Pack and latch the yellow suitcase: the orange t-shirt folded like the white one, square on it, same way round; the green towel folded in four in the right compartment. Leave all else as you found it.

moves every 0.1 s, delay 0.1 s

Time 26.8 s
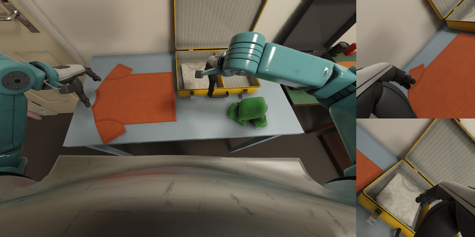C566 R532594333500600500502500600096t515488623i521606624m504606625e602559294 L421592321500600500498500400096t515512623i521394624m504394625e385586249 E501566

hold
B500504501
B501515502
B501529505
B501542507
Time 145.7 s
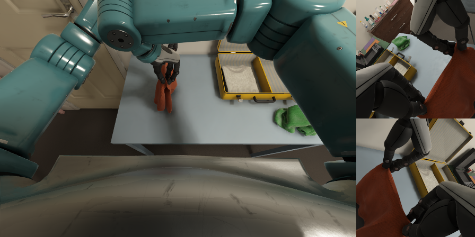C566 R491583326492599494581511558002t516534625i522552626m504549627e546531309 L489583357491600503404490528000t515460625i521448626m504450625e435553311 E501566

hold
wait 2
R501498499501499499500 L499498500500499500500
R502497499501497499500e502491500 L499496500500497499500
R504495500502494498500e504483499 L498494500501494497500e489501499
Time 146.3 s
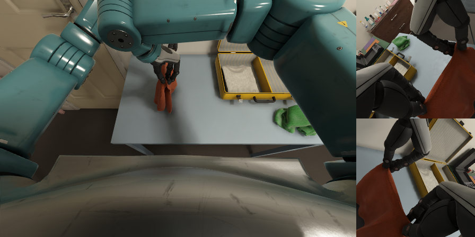C566 R491582326492600494580510559002t516534625i522552626m504549627e546531309 L489583357490600502404490528000t515460625i521448626m504450625e435553311 E501566

R506492501502491497500e506483499 L497493501501491496500e485501498
R508490501502489496500e506485499 L496491501500489495500
R509491501503488496500e509489500 L496491500500488495500
R510490502503488496500 L497490500500488495500
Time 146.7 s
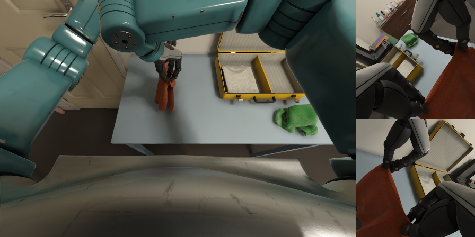C566 R494580326497600496573505568002t516534625i522552626m504549627e548524309 L488580358495600502401495516000t515460625i521448626m504450625e429554310 E501566

R511490502503488495500 L496490500500488495500
R511489503503488495500e512483498 L496489501500488495500
R510490503503488496500e511477496 L497490500501488495500
R510491503503488497500e512474494 L497491500502488496500
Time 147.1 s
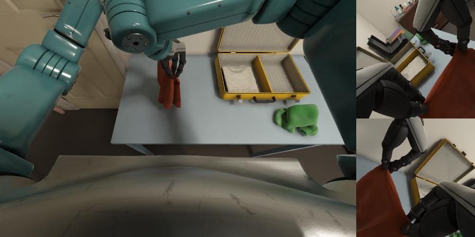C566 R499575328504600502559496581001t517534625i522553626m504549627e554516308 L487575358503600502400503496000t515460625i521448626m504450625e422557307 E501566

R509492503502487497500e513477494 L498493499502487497500
R509493504502487497500e515482495 L498493498502487497500
R510493505502487497500 L498494498502487497500
R510491506502487498500 L497491498502487497500
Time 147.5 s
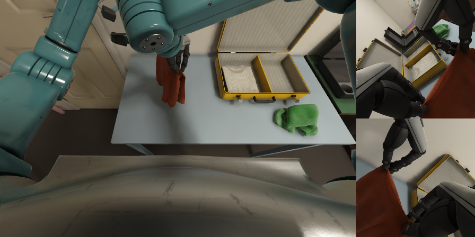C566 R502572329507600505544492589001t517535625i522553626m504549627e558510307 L487572357506600506402507480000t515460625i521448626m504450625e418559306 E501566

R510492505502487498500 L497492497502487498500
R510493507502487497500 L498493497502488498500
R510493507502487497500 L498493497502488498500
R510493507502487498500 L498494496502487497500
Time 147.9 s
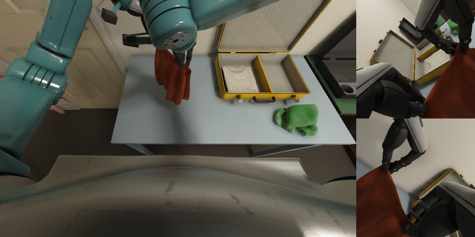C566 R506569332509599510527488596001t518535625i522553626m504549626e566507305 L486569356509599510408512463000t515460625i521448626m504450625e414561303 E501566

R510494507503488498500 L498494496502487497500
R509495508503487497500 L498495496502487498500
R508495508502487497500 L499495497503487498500
R508496507502487498500 L500496496503487498500
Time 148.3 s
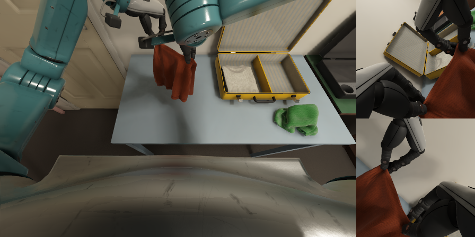C566 R510567335511598516508484598001t518535625i522553626m504549626e575506304 L485566355510598515417517447000t515460625i521448626m504450625e411563301 E501566

R508497507503487499500 L500497496503488498500
R507497508504487499500 L500498496503488499500
R507497508504488499500 L500497496504487499500
R507497508504488499500 L500497496504487499500
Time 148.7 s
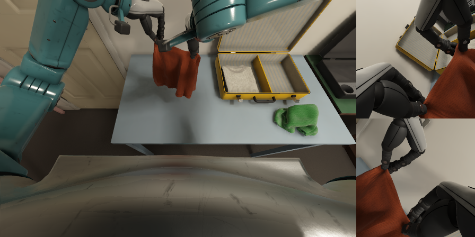C566 R513565339510597522489480597001t518535625i522553626m504549626e583507302 L485565353510597521429521433000t515460625i521448626m504450625e410564300 E501566

R507497508504487499500 L501497495504487499500
R506498509504487499500 L502498495504488499500
R506499509504487499500 L502498495504488499500
R506499509504488499500 L502499496504487499500
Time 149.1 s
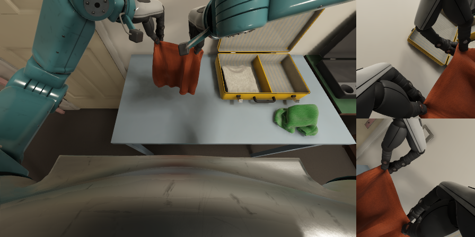C566 R516564343507596529471474592001t519535625i522553626m504548626e592509299 L485564352507596528443527423000t515460625i521448626m504450625e411566300 E501566

R506499509504488499500 L502499495504487499500
R505499509504489499500 L502500495504489500500
R504499508503490499500 L502499496503491500500
R502500506502492499500 L502499498502493499500
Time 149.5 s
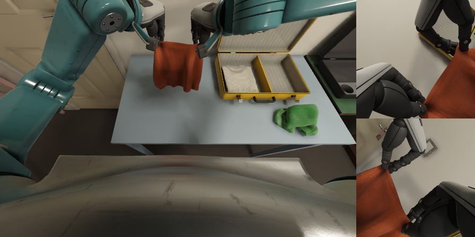C566 R518563346503594535455470584000t519535625i522553626m504548626e599511296 L486563350503594535458533415000t515460625i521448626m504450625e415567301 E501566

R502500505502495500500 L501500498501494499500
R501500502501497500500
hold
hold
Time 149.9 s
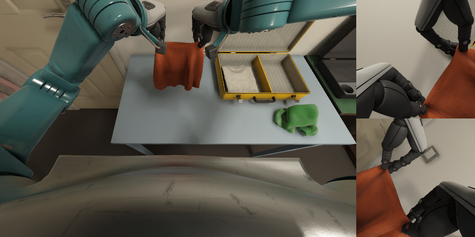C566 R518563348501593538448468579000t519535625i522553626m504548626e602513295 L486563349501593537465535413000t515460625i521448626m504450625e417568302 E501566

hold
hold
hold
hold
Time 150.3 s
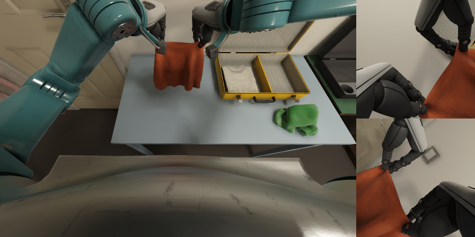C566 R518563348501593538448468579000t519535625i522553626m504548626e602513295 L486563349501593537465535413000t515460625i521448626m504450625e417568302 E501566

hold
hold
hold
hold
hold
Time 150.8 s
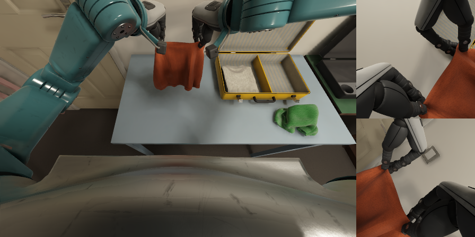C566 R518563348501593538448468579000t519535625i522553626m504548626e602513295 L486563349501593537465535413000t515460625i521448626m504450625e417568302 E501566

R500498503 L500497503501500500500
R500495505501500500500 L501495505
R500494506 L501494506501500500500
R500494506501500500500 L501494506501500500500
R500494506501500500500 L501494506502500500500
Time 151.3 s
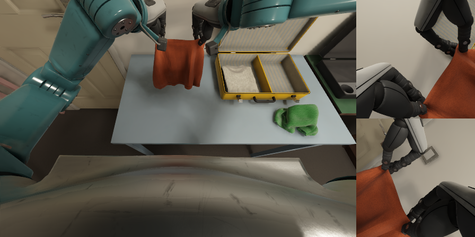C566 R518562350501592538448468579000t519535625i522553626m504548626e601512295 L487562351501593538465535413000t515460625i521448626m504450625e418567302 E501566

R500494506502500500500 L501494505
hold
hold
L500500500
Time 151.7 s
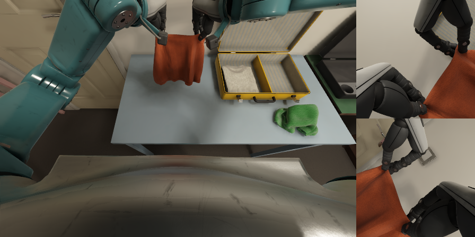C566 R518560352501592540448466578000t519535625i522553626m504548626e601512295 L487559353501592539465537414000t515460625i521448626m504450625e418565303 E501566

hold
hold
B500498500
R500499500 B500493500
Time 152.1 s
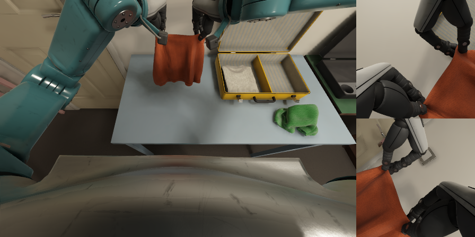C566 R518560352501592540448466578000t519535625i522553626m504548626e601512295 L487559353501592539465537414000t515460625i521448626m504450625e418565303 E501566

B500482500
B500470500
B500459501
B500450501
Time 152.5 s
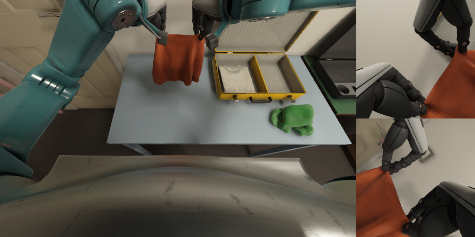C566 R518559352501592540448466578000t519535625i522553626m504548626e602512295 L487559353501592539465537414000t515460625i521448626m504450625e419565303 E501566

B500443501
B500438501
B500436501
B500435501
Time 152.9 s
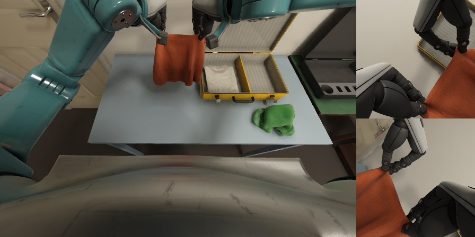C566 R518559352501592540448466578000t519535625i522553626m504548626e601512295 L487560353501592539465537414000t515460625i521448626m504450625e419565303 E501566

B500437501
B500441501
B500447500
B500456500
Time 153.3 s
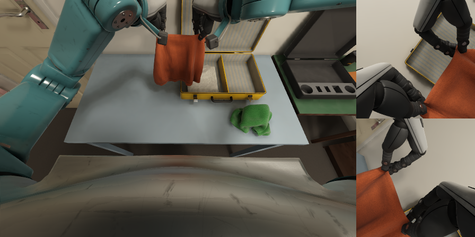C566 R518560352501592540448466578000t519535625i522553626m504548626e601512295 L487559353501592539465537414000t515460625i521448626m504450625e418565303 E501566

R499500500 B500466501
B500476501
B500488500
hold
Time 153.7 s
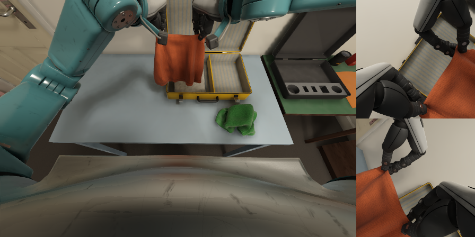C566 R518560352500592540448466578000t519535625i522553626m504548626e601512295 L487559353500592539465537414000t515460625i521448626m504450625e418565303 E501566

hold
hold
hold
hold
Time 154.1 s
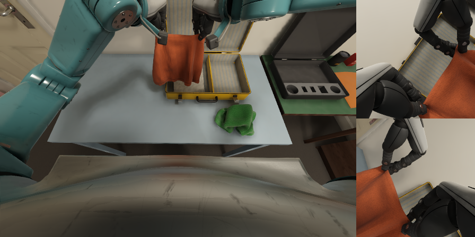C566 R518560352501592540448466578000t519535625i522553626m504548626e601512295 L487559353501592539465537414000t515460625i521448626m504450625e419565303 E501566

hold
hold
hold
hold
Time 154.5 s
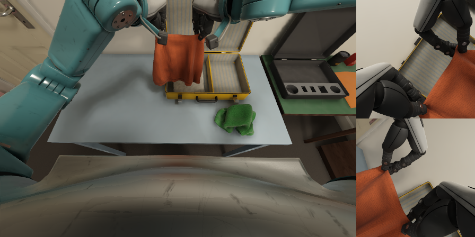C566 R518560352501592540448466578000t519535625i522553626m504548626e601512295 L487559353501592539465537414000t515460625i521448626m504450625e419565303 E501566

hold
hold
hold
hold
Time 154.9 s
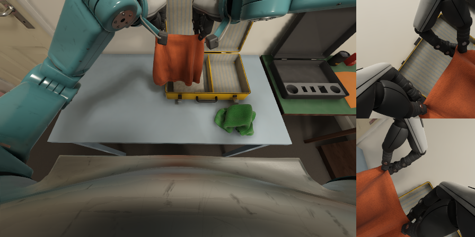C566 R518560352501592540448466578000t519535625i522553626m504548626e601512295 L487559353501592539465537414000t515460625i521448626m504450625e418565303 E501566

hold
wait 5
R501500503 L501500503
R503500507 L503500507501500500500
R506500512501500500500 L505500512
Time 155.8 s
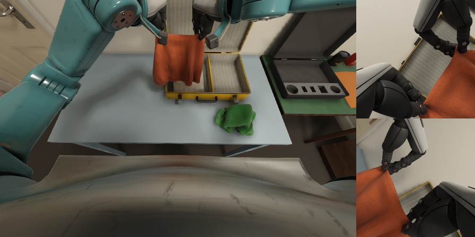C566 R518559353501592540448466578000t519535625i522553626m504548626e601512295 L487560353501592539465537414000t515460625i521448626m504450625e419565303 E501566

R508500516502500500500 L507500515502500500500
R509501519502500500500 L509500518
R510501522502499500500 L510500521502500500500
R510501523502499500500 L510500522503499500500
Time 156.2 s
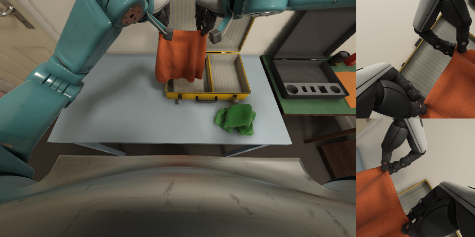C566 R521560359501591542448465578000t519535625i522553626m504548626e602513295 L490560359501591541465539415000t515460625i521448626m504450625e421565304 E501566

R510500523503500500500 L509501522503499500500
R510500522503500500500e500500500 L510501522503500500500
R510501522503499500500e499501501 L509501522503500500500
R510501523503499500500 L510501522503500500500
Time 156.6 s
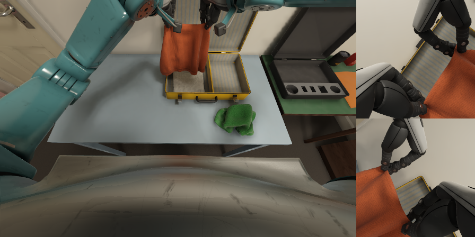C566 R526560368501589545447462576000t519535625i522553626m504548626e603515295 L494560369500590544466541416000t515460625i521448626m504450625e426564306 E501566

R510501523 L509501522503500499500
R509501523503500500500 L509502523503500499500
R508501523504499500500 L508502523504499500500
R506502523504499500500 L507502523505499500500
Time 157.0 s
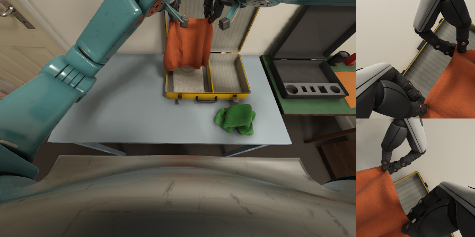C566 R530561379500587548447459574000t519535625i522553626m504548626e602518296 L499561380500588548466545417000t515460625i521448626m504450625e432562308 E501566

R505504523504499500500 L505503523505499500500
R503506523504500500500 L502506523504500500500
R503508523503500500500 L501509522503500500500
R502511521503500500500 L502512520503500500500
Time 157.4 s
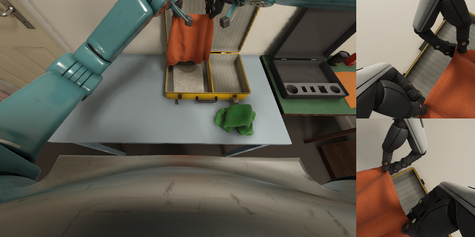C566 R532562388500585552446456572000t519535625i522553626m504548626e600521298 L501562388500585552467549420000t515460625i521448626m504450625e435562308 E501566

R502515519503500500500 L502515518503500500500
R502517515503500500500 L501517514503500500500
R501516510503500500500e496513504 L500516510e501504499
R500513505 L500513506502500500500e499504499
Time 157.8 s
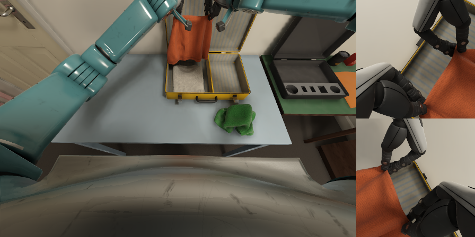C566 R533568396500583556446453570000t519535625i522553626m504548626e596526301 L501568396500583556467552422000t515460625i521448626m504450625e438563308 E501566

R500509502502500500500 L500509503
R501504501 L500506500501500500500
R501502500
hold
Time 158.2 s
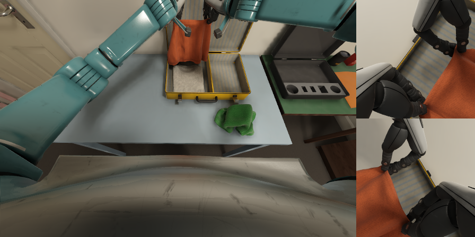C566 R533572398500582558446451569000t519535625i522553626m504548626e596530302 L502572398500582557467554423000t515460625i521448626m504450625e438564307 E501566

hold
hold
hold
hold
